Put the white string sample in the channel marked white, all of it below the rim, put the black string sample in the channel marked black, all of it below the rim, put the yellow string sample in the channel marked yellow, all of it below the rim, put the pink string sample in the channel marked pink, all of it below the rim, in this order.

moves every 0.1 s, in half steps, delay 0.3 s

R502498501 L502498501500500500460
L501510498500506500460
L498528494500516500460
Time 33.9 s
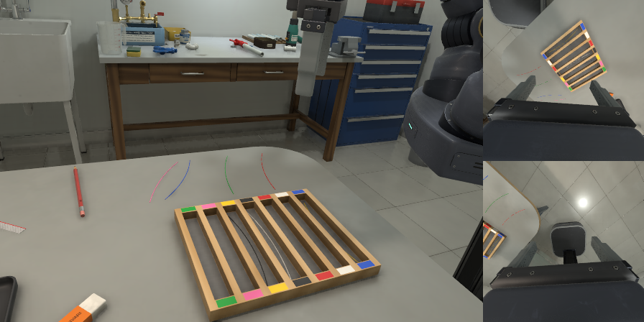C528 R546527466500600500533500594110e612451504 L524533361500600500467500406110e597446365

L495554491500530500500
L491580486500542500500
L488594483499550502460
L488600481499554502460
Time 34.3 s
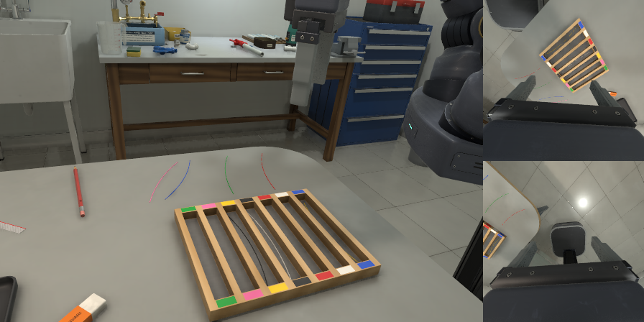C528 R546527466500600500533500594110e612451504 L523537360500600500459500409105e596446365

L488600483500554500460
L488602483500554500460
L486596481499550502460
L487590477499544502500
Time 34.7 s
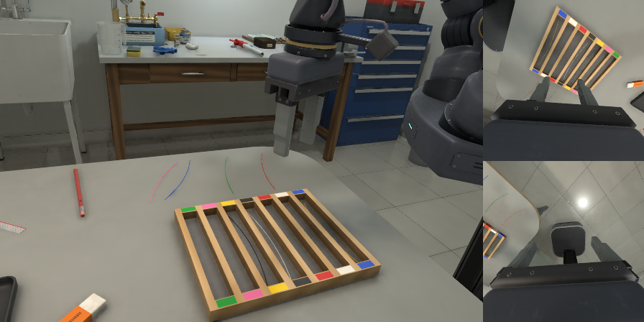C528 R546527466500600500533500594110e612451504 L521555356500600500432500427054e585452362

L487570477501532502500
L485548479501518502500
L491526486
L496508495
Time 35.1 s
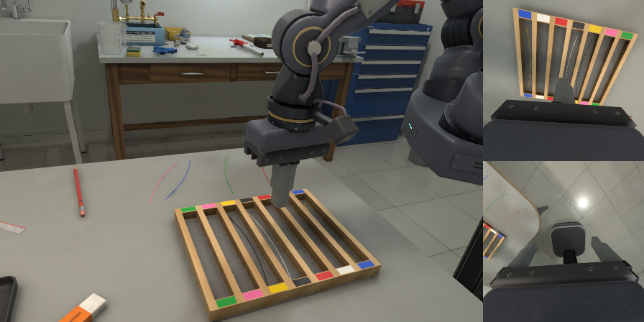C528 R546527466500600500533500594110e612451504 L518577352500600500410500457000e573463357

hold
hold
hold
hold
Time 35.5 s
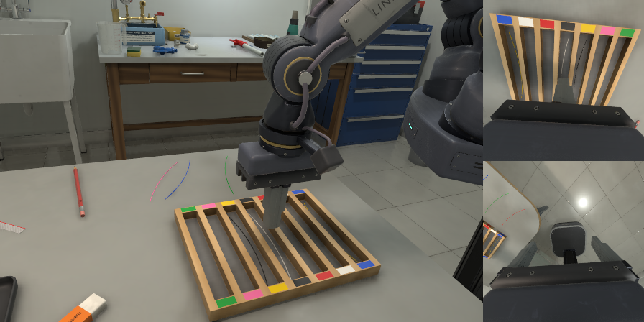C528 R546527466500600500533500594110e612451504 L515584349500600500407500464000e569468354

L502496501
L505494503
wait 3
L502510501
L503522503
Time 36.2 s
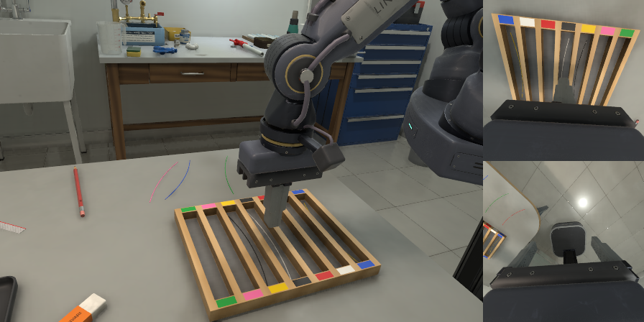C528 R546527466500600500533500594110e612451504 L515584349500600500407500464000e570468354

L502528501
L502524501
L505522503
L507518502
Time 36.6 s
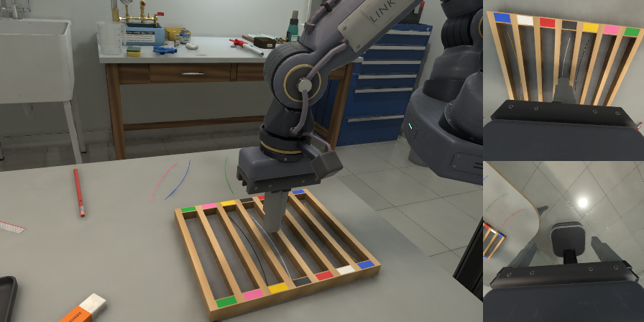C528 R546527466500600500533500594110e612451504 L516587349500600500407500464000e569469354

L505512503
L502506501
L500502500
L498500499
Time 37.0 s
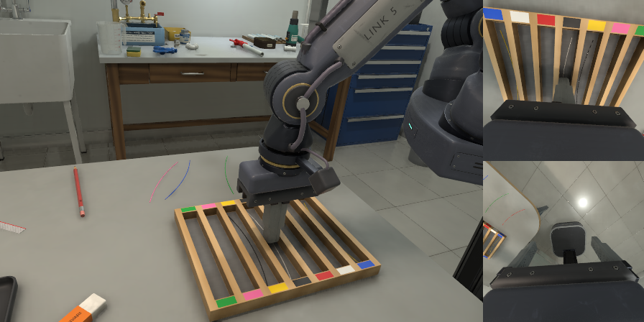C528 R546527466500600500533500594110e612451504 L516592349500600500407500464000e566472354

L498498499
L498498499
L498496501
L501492502
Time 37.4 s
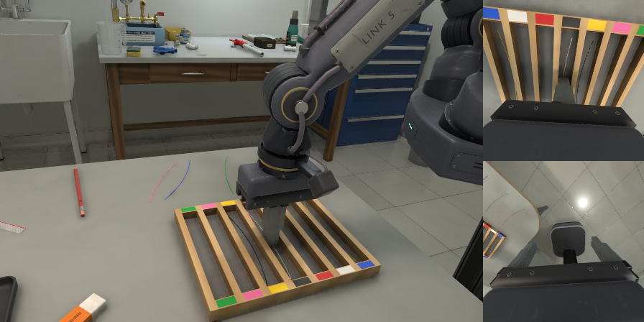C528 R546527466500600500533500594110e612451504 L516592349500600500407500464000e566473353

L505492503
L507496502
hold
hold
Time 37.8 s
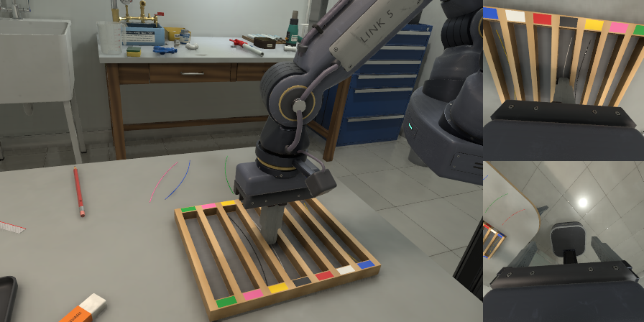C528 R546527466500600500533500594110e612451504 L515592349500600500407500464000e566473353

L502496501500500500510
L502496501500500500507
hold
hold
hold
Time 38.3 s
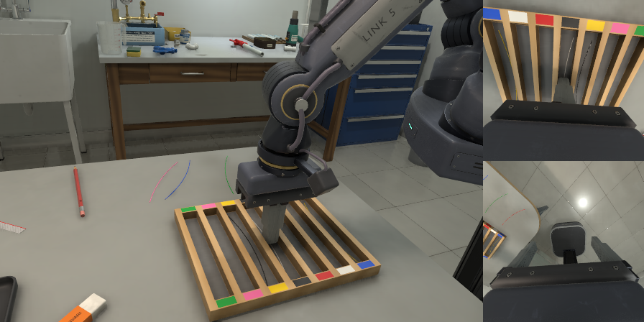C528 R546527466500600500533500594110e612451504 L516592349500600500407500464000e566473353

hold
hold
hold
hold
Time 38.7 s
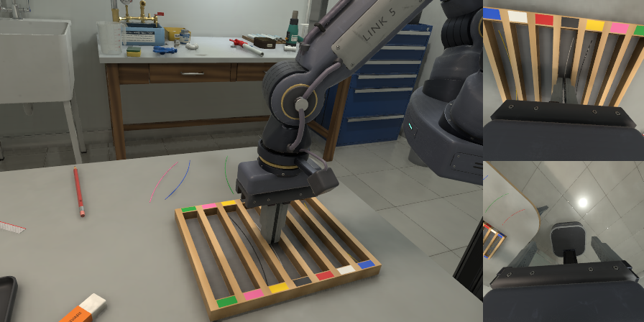C528 R546527466500600500533500594110e612451504 L516592349500600500407500464004e566473353

L502502501
L502506501
L502506499
L502504499
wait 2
L502502501
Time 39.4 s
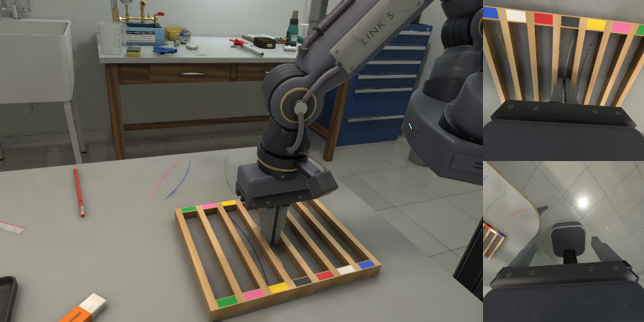C528 R546527466500600500533500594110e612451504 L516593349500600500407500464004e566473353

L502504501
hold
hold
L502504501500502500497
hold
L502504501500500500500
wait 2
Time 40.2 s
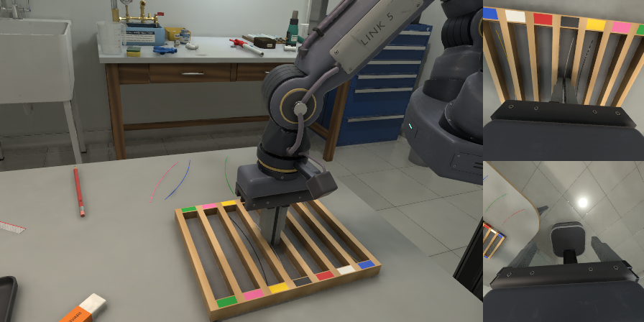C528 R546527466500600500533500594110e612451504 L516593349500600500406500465004e565473353

hold
L502504501
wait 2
L502484501
L505462503
L514444506
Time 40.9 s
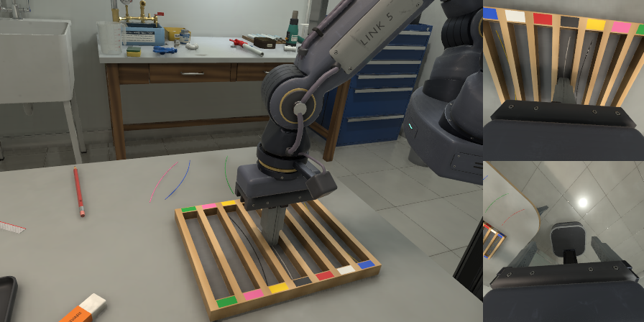C528 R546527466500600500533500594110e612451504 L515593349500600500406500465000e565474353

L531444512
L554464519
L570492525
L568508523
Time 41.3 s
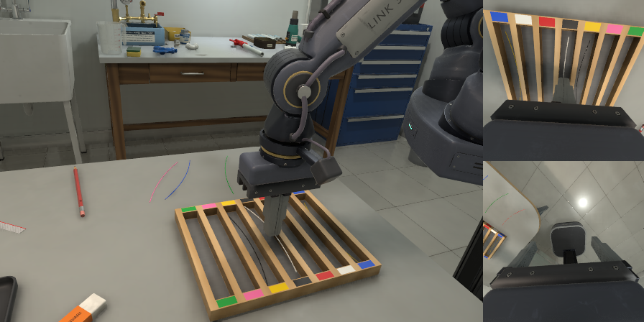C528 R546527466500600500533500594110e612451504 L516586349500600500406500465000e569469354

L550510518
L526506509
L511500503
hold
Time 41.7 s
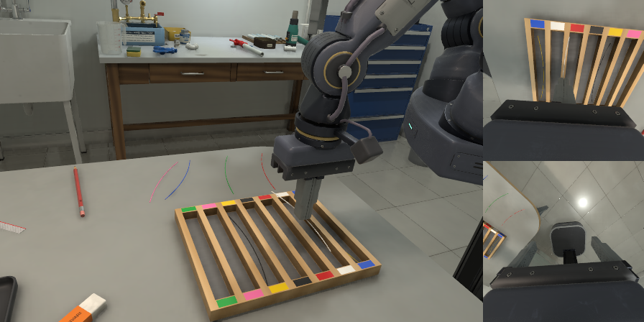C528 R546527466500600500533500594110e612451504 L529583354500600500406500465000e576461356

L502498501
L501500502
L501510502
L502520501
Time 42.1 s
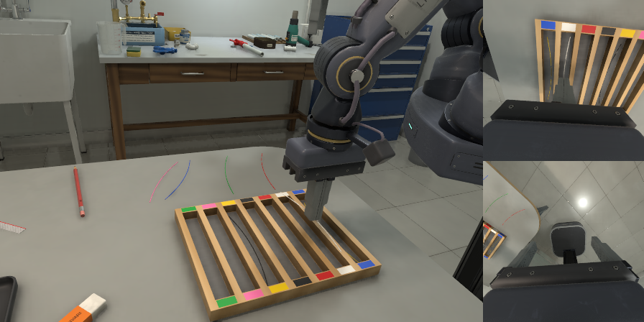C528 R546527466500600500533500594110e612451504 L532584355500600500406500465000e577460356

L502522499
L502520499
L502516501
L502514501
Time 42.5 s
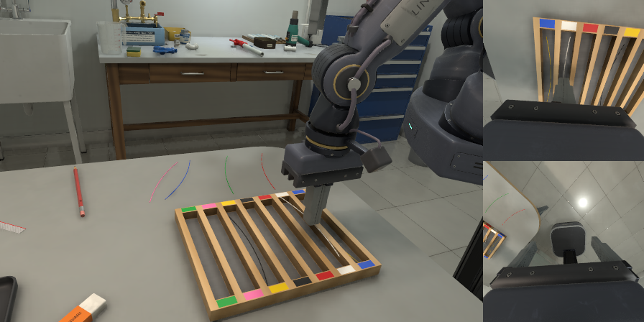C528 R546527466500600500533500594110e612451504 L532587355500600500406500465000e575462356

L502514501
L502512499
hold
hold
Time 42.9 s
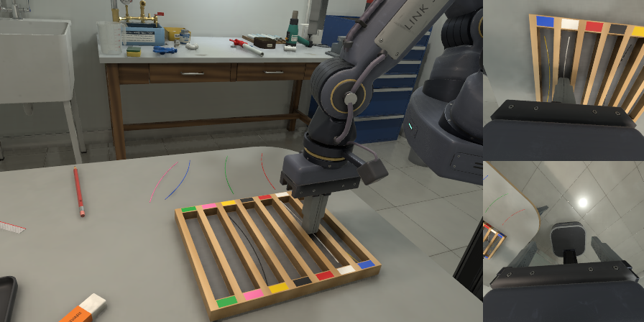C528 R546527466500600500533500594110e612451504 L532591355500600500406500465000e573464355

hold
L502498501500500500510
L501498502500500500507
hold
hold
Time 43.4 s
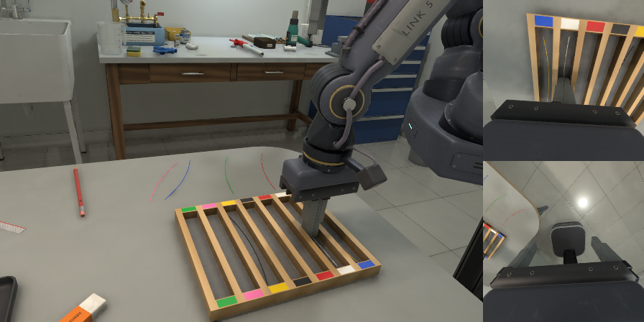C528 R546527466500600500533500594110e612451504 L532592355500600500406500465000e572466355

hold
L502494501
hold
hold
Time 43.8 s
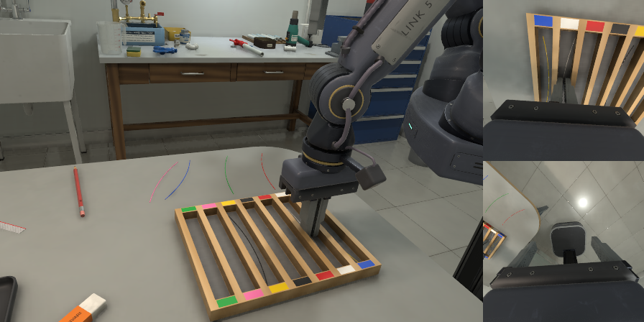C528 R546527466500600500533500594110e612451504 L532592355500600500406500465004e571466355

hold
L502482501500500500495
L500466500
L486454496
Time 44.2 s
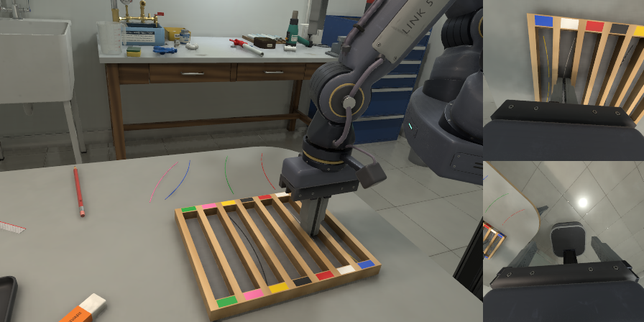C528 R546527466500600500533500594110e612451504 L532592355500600500406500465004e572465355

L469454488
L445470479
L425490473
L423506473
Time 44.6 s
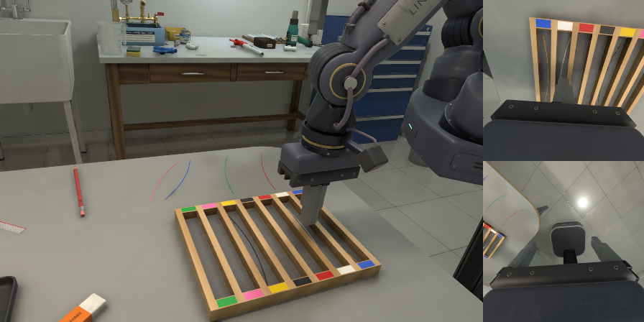C528 R546527466500600500533500594110e612451504 L530585354500600500406500465000e575462356

L429512474
L448512480
L465510488
L484506495
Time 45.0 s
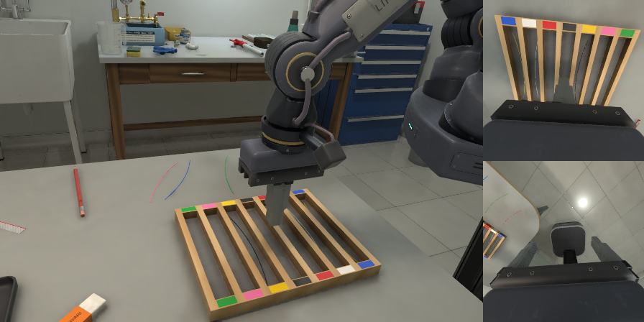C528 R546527466500600500533500594110e612451504 L514583348501600500406501465000e570468354

hold
hold
hold
L501512502
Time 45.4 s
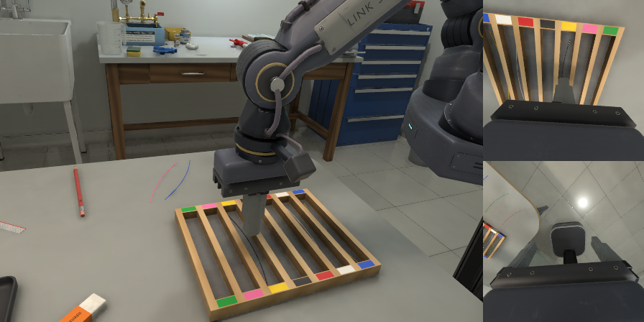C528 R546527466500600500533500594110e612451504 L508586346501600500406501465000e565474353

L501524504
L503528503
L507524502
L507516502
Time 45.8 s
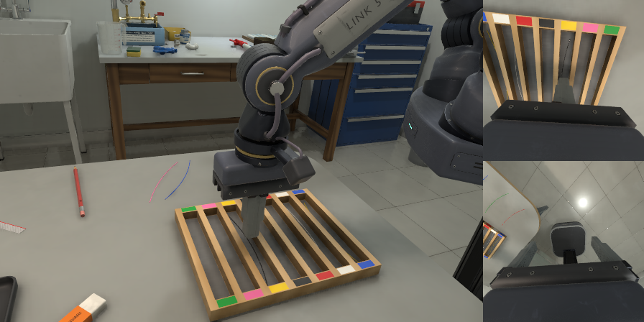C528 R546527466500600500533500594110e612451504 L507588346500600500406500465000e565474353

L502506501
L500502500
L498500499
L498500499
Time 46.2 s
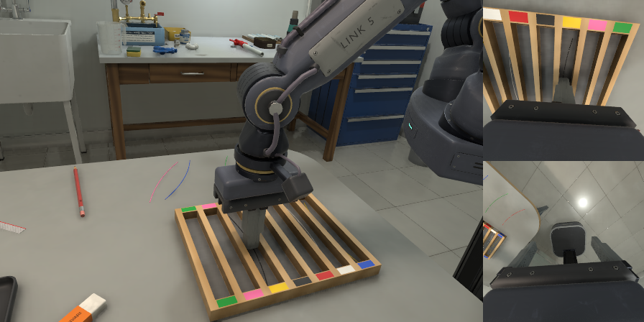C528 R546527466500600500533500594110e612451504 L508592346500600500406500465000e563477353

L498500499
L498496501
L501494502
L505494503
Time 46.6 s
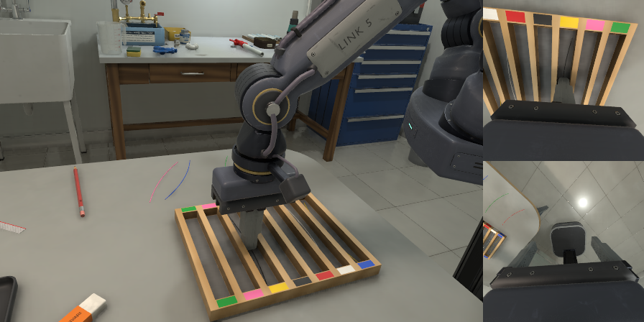C528 R546527466500600500533500594110e612451504 L507593346500600500406500465000e562478353

hold
L505496503
hold
hold
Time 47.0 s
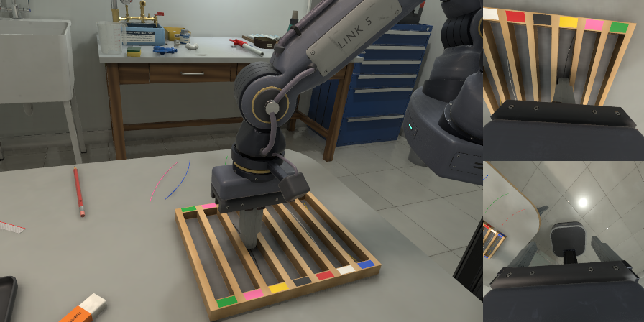C528 R546527466500600500533500594110e612451504 L507592346500600500406500465000e562478353

hold
L502498501498500501510
L502498501498500501507
hold
hold
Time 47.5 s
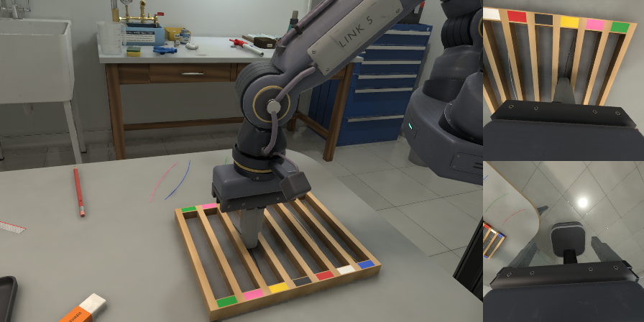C528 R546527466500600500533500594110e612451504 L507592346500600500406500465000e563477353

L502498499
L502502499
L502506499
L502508499
L500506500
hold
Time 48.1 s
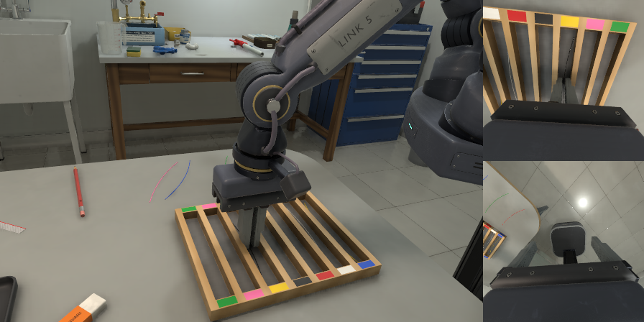C528 R546527466500600500533500594110e612451504 L507592346500600499406500465005e562477353

hold
hold
hold
L502502501501500502497
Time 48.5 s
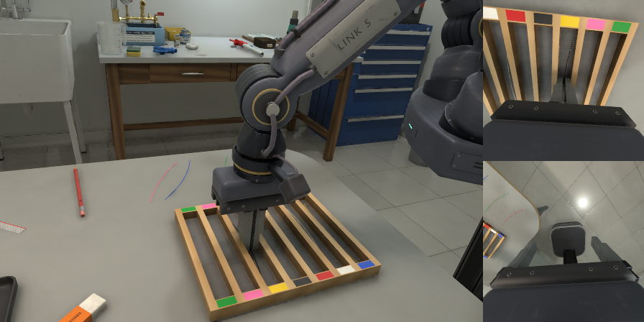C528 R546527466500600500533500594110e612451504 L507593346500600500406500465004e562478353

hold
hold
hold
hold
hold
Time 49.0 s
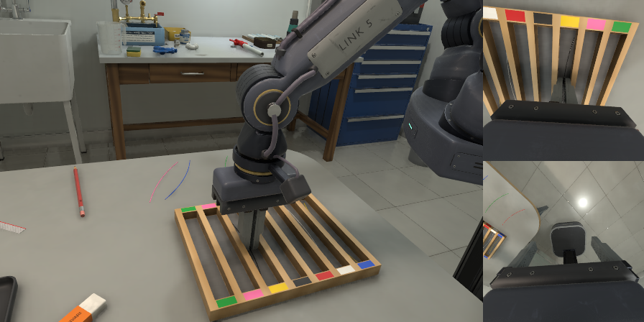C528 R546527466500600500533500594110e612451504 L507593346500600500406500465004e562478353

hold
L500482500
L504462501
L517448507
L531452513
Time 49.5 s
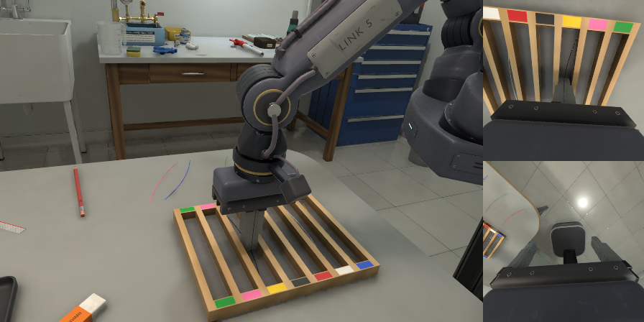C528 R546527466500600500533500594110e612451504 L507593346500600500406500465000e562478353

L540474515
L540498513
L526504509
L511500503
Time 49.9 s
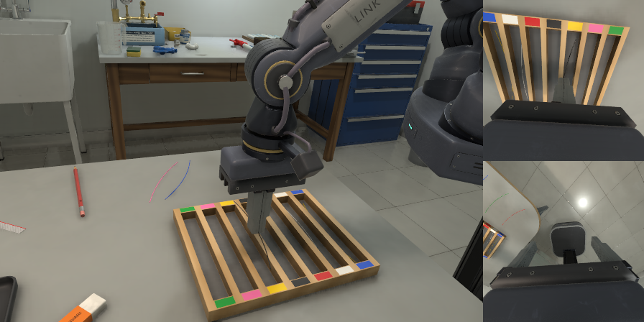C528 R546527466500600500533500594110e612451504 L509585347499600500406499465000e567471354

hold
hold
L502506501
L502516501499500498500
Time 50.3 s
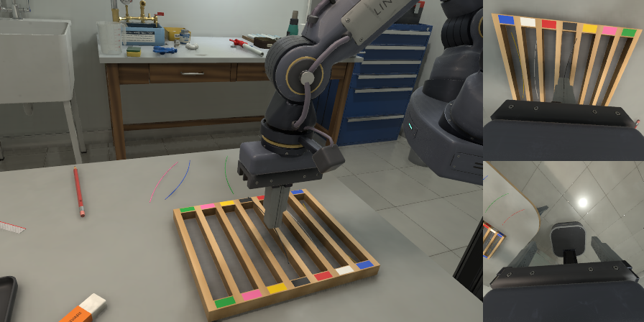C528 R546527466500600500533500594110e612451504 L516584349499600500406499465000e570468354

L502518501
L502514501
L500508500
L500506500
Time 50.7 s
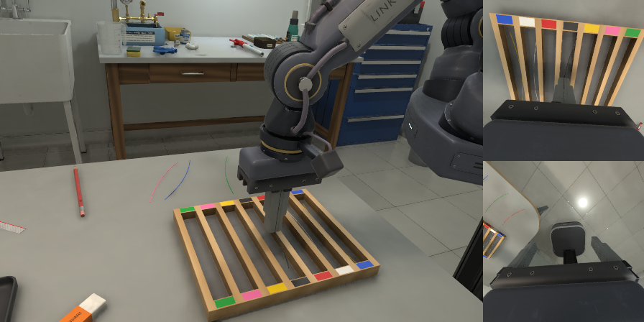C528 R546527466500600500533500594110e612451504 L516587349500600500406500465000e569469354

L500510500500504500500
L502514501500508500500
L502516501501502502500
L502514499501494502500
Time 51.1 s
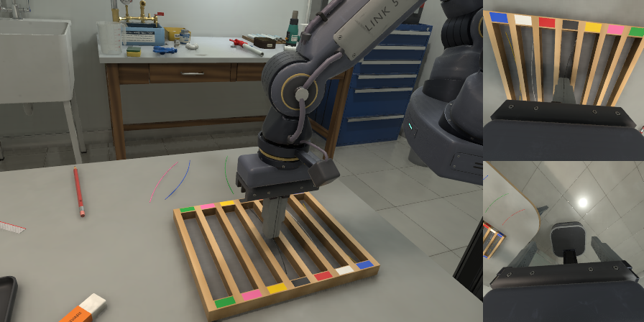C528 R546527466500600500533500594110e612451504 L515589349500600500406500465000e567471354

L500506500
L501500502
hold
hold
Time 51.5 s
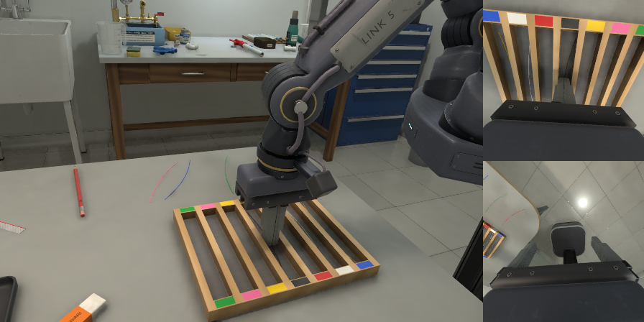C528 R546527466500600500533500594110e612451504 L515593349500600500406500465000e566473353

L502498501500498500510
L502498499500498500507
hold
L502498501
hold
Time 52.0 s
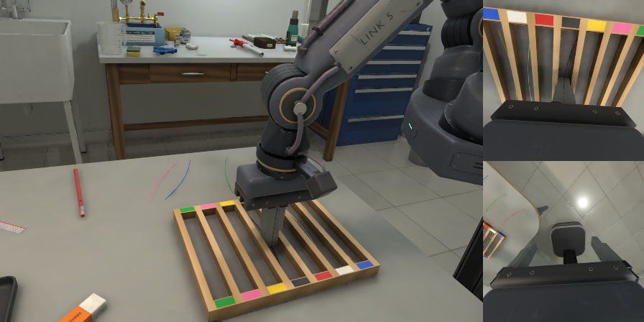C528 R546527466500600500533500594110e612451504 L515593349500600500407500464000e565473353

hold
hold
L502494501
L502492501
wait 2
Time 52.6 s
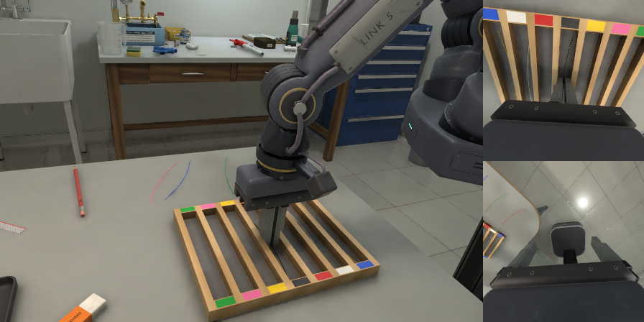C528 R546527466500600500533500594110e612451504 L515593349500600500407500464004e565473353

hold
L502482501500500500495
L505466503
L517454507
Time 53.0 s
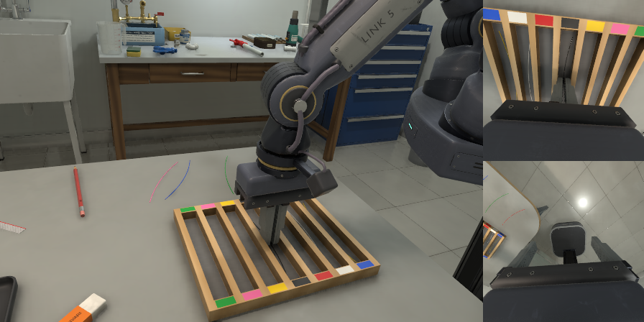C528 R546527466500600500533500594110e612451504 L515592349500600500407500464004e566473353

L535454512
L559468522
L578490529
L583504531
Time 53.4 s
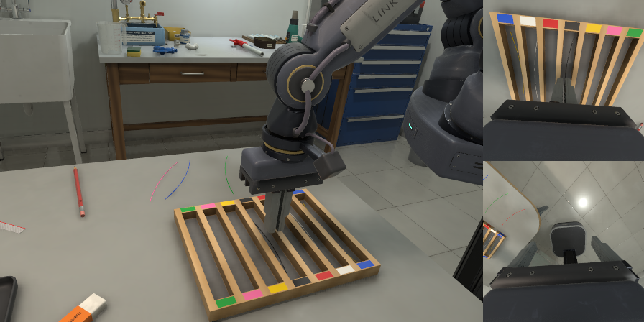C528 R546527466500600500533500594110e612451504 L517585350500600500407500464000e569469354

L575510527
L556512520
L538512516
L521508508
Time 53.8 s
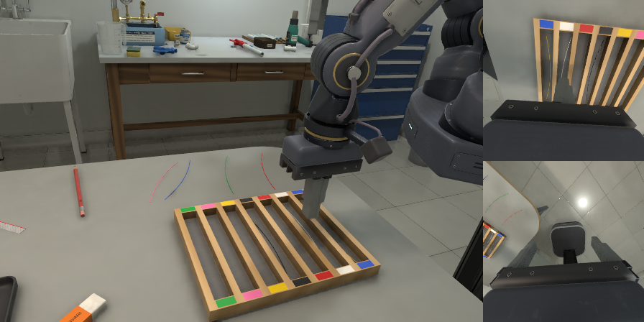C528 R546527466500600500533500594110e612451504 L533583356500600500407500464000e577460356

hold
hold
hold
L502510499
